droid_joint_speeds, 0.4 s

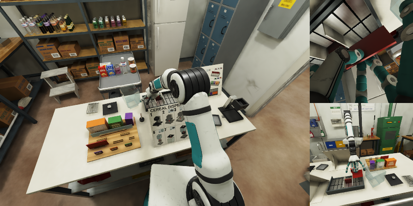R joints -22 43 91 -1 15 5, 720 272 132, 47 19 -86, 82 27 50, 1, tips 0 -6 145, 89 -29 145, 6 8 148, -5 8 146, -89 -29 145. Torso joints 771. Base. Camera 21 194 854, 65 4 -76, 7 -100 0

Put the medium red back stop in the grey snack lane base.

[-0.01, 0.07, -0.04, -0.11, 0.01, 0.10, 0.97, 0.000, 0.000, 0.000, 0.000, 0.000, 0.000, 0.000, 0.000, 0.002, 0.001, -0.002, 0.002, 0.000, 0.000, 0.000, 0.000, 0.000, 0.000, 0.000]
